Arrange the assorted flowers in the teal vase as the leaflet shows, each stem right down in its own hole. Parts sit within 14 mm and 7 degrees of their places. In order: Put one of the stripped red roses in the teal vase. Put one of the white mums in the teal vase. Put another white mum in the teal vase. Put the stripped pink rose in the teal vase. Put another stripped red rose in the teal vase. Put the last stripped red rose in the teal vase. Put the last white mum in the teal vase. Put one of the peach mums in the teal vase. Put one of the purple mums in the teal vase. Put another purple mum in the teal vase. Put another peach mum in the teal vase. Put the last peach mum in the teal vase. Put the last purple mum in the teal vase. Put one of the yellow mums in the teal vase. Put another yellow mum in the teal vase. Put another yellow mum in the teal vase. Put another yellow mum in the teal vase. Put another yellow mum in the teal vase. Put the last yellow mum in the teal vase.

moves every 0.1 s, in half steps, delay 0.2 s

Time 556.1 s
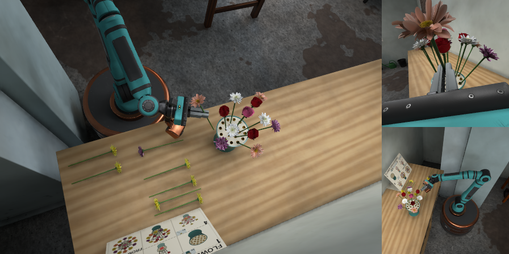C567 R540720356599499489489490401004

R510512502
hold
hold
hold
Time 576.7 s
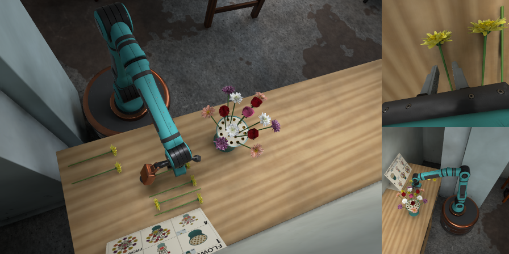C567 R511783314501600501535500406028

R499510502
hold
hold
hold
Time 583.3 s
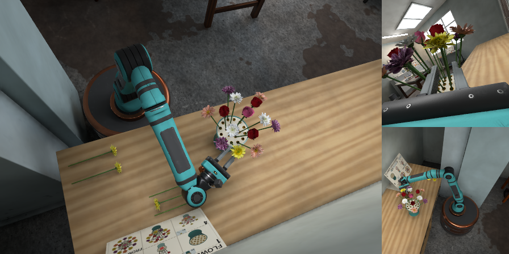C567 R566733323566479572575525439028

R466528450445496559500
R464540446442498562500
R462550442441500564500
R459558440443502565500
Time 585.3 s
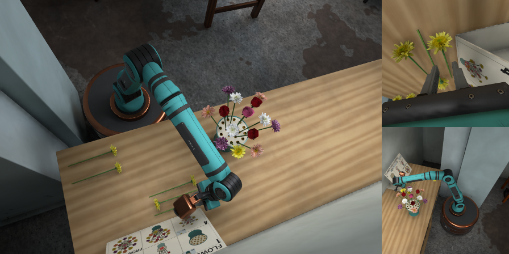C567 R531774277461591486535500406028

hold
hold
hold
R493514500
R487530498
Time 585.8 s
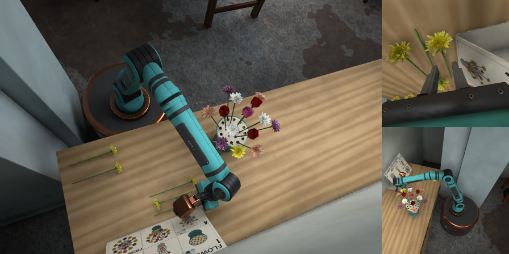C567 R531776276460590485535500406028

R479548495
R476558493
R476554493
R477546494
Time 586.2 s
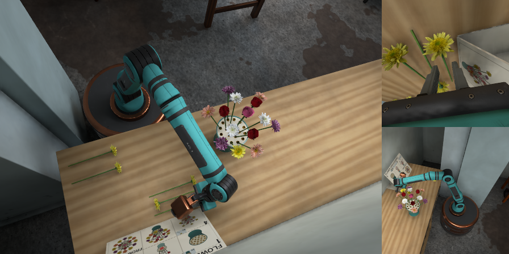C567 R528781276460590485535500406028

R483530496
R488518499
R494508501
R497502501
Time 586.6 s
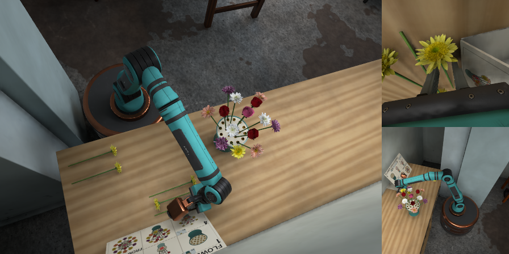C567 R525789275460590485535500406028

hold
hold
hold
R499498502500500500478
hold
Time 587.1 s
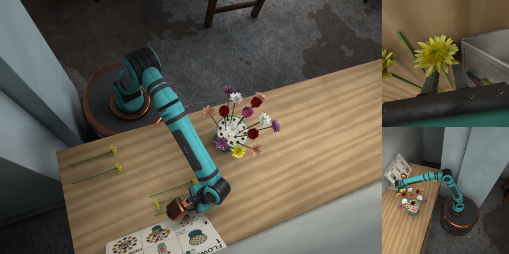C567 R525790274460590485535500406028

hold
hold
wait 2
R499472502
R499444502
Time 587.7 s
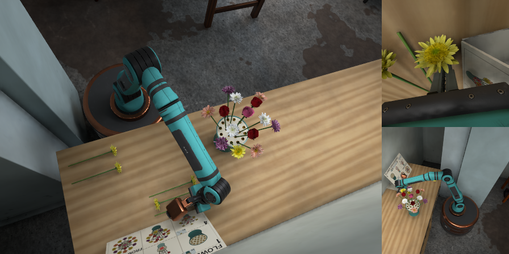C567 R525790275460590485535500406004

R500414507502498494500
R499398516504496488500
R499380533508496474500
R498364552512494462500
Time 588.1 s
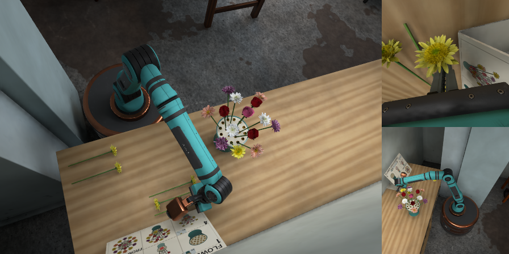C567 R525781275461591485536500407004

R502360574516494445500
R504366593522494433500
R509382603528494424500
R511396607531494420500
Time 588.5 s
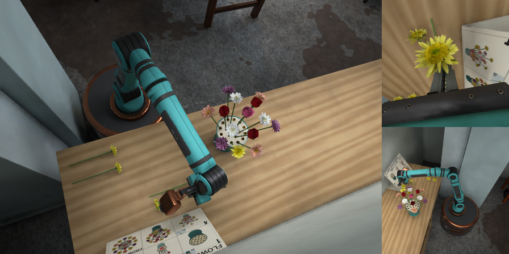C567 R525760284483598491538498408004

R515404608534494416500
R515408608534496416500
R517410609536496416500
R517408612536494416500
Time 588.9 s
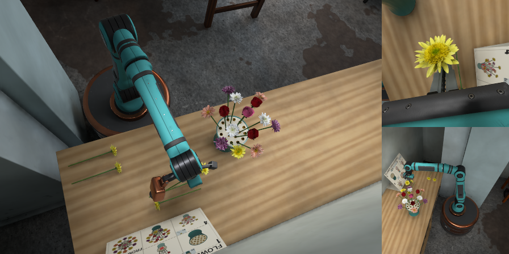C567 R527744301527596508540496408004

R522408612536494416500
R526406613537494419500
R533408610537492419500
R538414607536492420500
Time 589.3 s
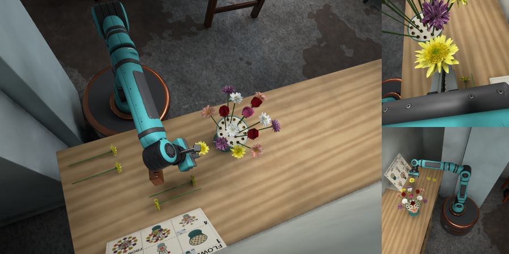C567 R531729319566570526541496409004

R547428593535492425500
R554446581531494434500
R551478557523494453500
R541504538515496471500
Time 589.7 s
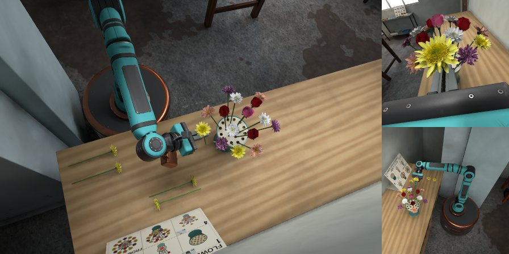C567 R537716336587530540543495410004

R527516521507498486500
hold
hold
hold
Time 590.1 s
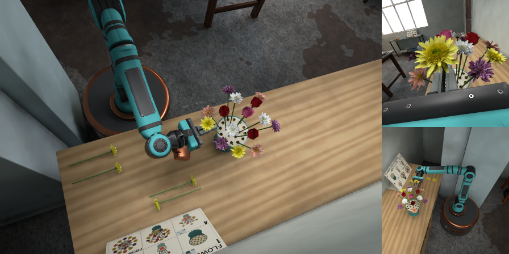C567 R544716342590511543544495410004

hold
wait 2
R501502503
R505508503
R510520507
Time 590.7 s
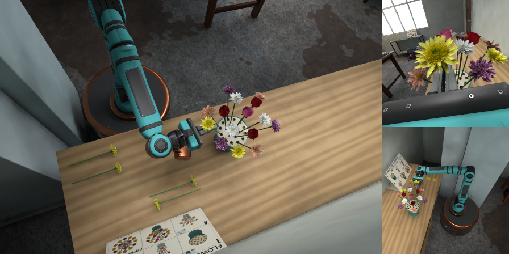C567 R544716342590511543544495410004

R514530507
R520544509
R526554511
R528558512
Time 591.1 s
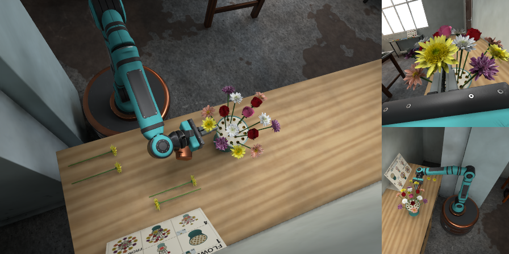C567 R546720343590511543544495410004

R527556514
R519544511
R513530506
R507516505
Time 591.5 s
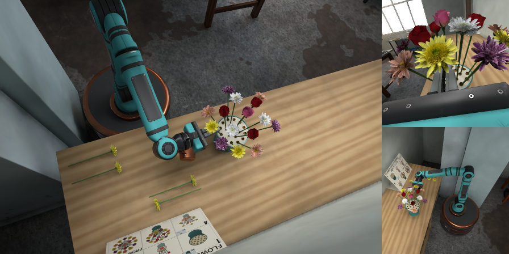C567 R551729344590510543544495410004

R502504504500500500500
hold
hold
R501500503500500500524
hold
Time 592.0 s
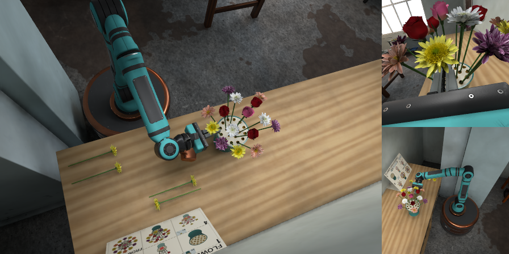C567 R552732345590510543544495410004

hold
hold
hold
hold
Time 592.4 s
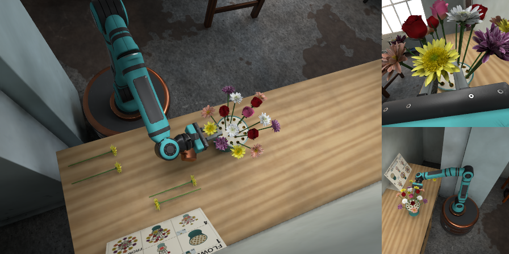C567 R552732345590510543544495410028

R475502490
R447510478499500502500
R408524468494500515500
R379536467487502533500
R351550472478504553500
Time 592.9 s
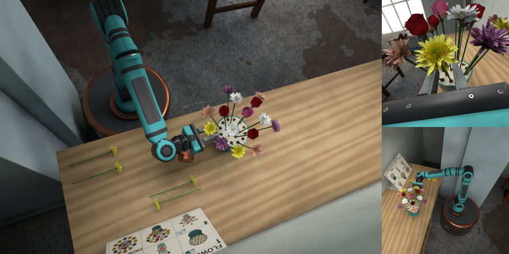C567 R547733343590511543544495410028

R333560477472504568500
R323566482467504579500
R317568483465506585500
R314566483464506587500
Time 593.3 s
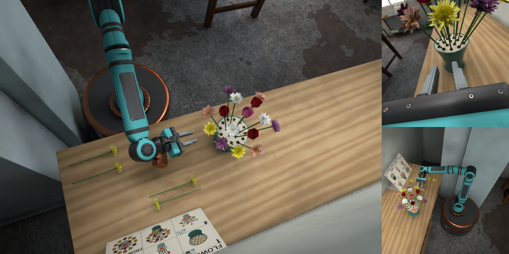C567 R523742338583541538543497410028

R313564482464506587500
R313562482463504589500
R310558483463504589500
R310554483463504589500
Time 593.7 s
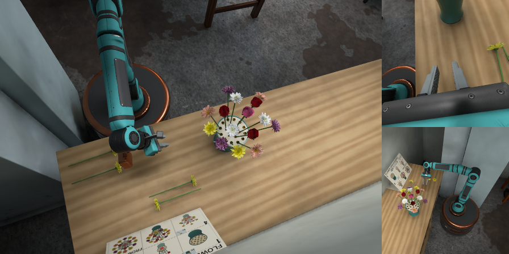C567 R494753335555580524540500409028

R308552482465504590500
R308550482465504590500
R308548482464504587500
R323546482467504579500
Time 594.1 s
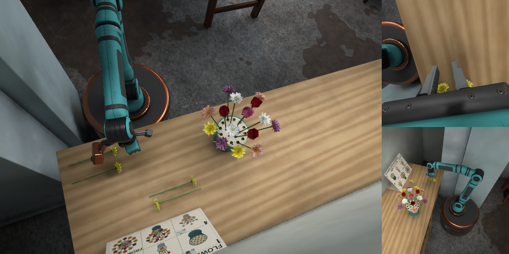C567 R467762332517598508538501408028

R345546485471502570500
R385546486479502551500
R424544491487500533500
R459530493
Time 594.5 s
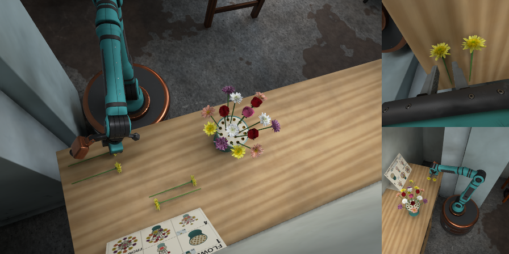C567 R435771329469594489535501406028

R481516496
hold
hold
hold
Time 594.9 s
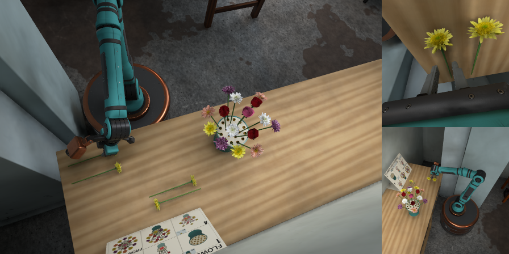C567 R428776328460590485535501406028

R496514502
R494530501498500499500
R488548499
R483556496
R481554496
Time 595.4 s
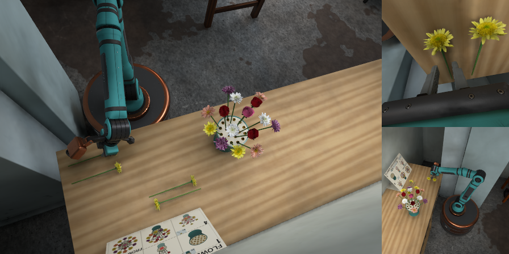C567 R428778328460590485535500406028

R482544495
R485532497
R491518499
R496508499
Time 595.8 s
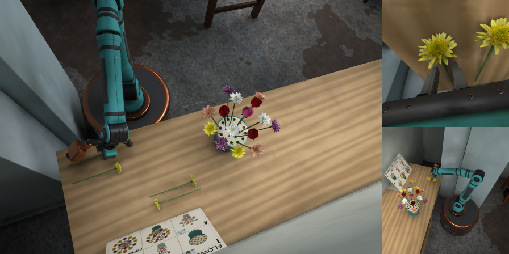C567 R425787327460590485535500406028

hold
hold
hold
R501498503500500500478
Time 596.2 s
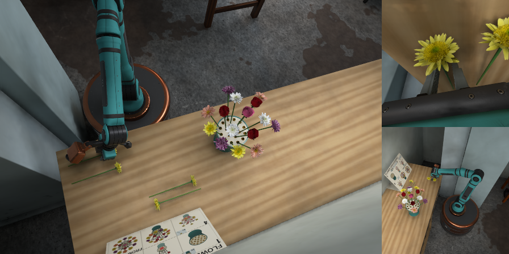C567 R424790326460590485535500406028

hold
hold
hold
hold
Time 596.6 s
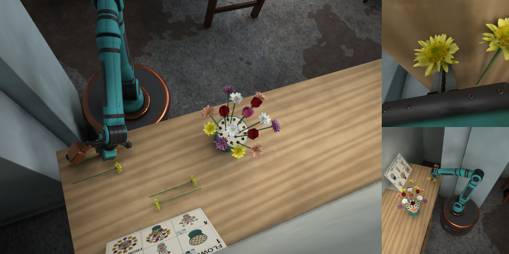C567 R424790326460590485535500406004

hold
R499470502
R502442501501498503500
R514418507505486518500
R527412514514470536500
R541418518520458552500
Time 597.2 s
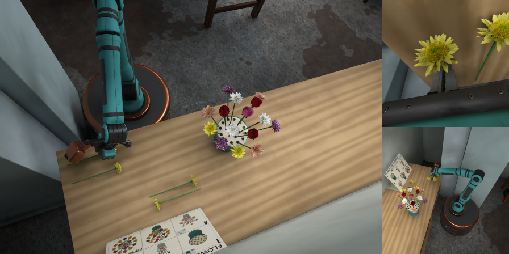C567 R424784326459590485536500407004

R548426519521450561500
R552434519522448566500
R557438520522448566500
R558442521521448568500
